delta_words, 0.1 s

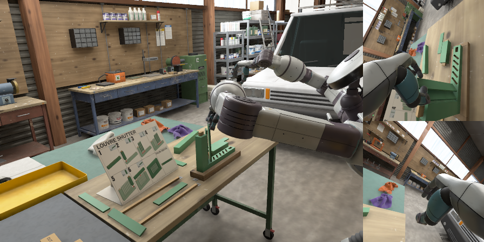R 369 283 1811, -25 87 42, -47 -49 73, 57, tips 22 19 153, 29 96 155, 6 97 155. L 121 464 1342, -42 91 -2, 6 1 -100, 18, tips 24 -31 134, 25 -84 136, 9 -56 78. Base. Camera 708, -2 30 95, 100 6 0

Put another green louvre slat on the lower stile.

R right 0 close 1t500500500i500500500m500499500 L right 2 down 2 tipleft 1 close 15t500494497i501507497m500500500 B500500500
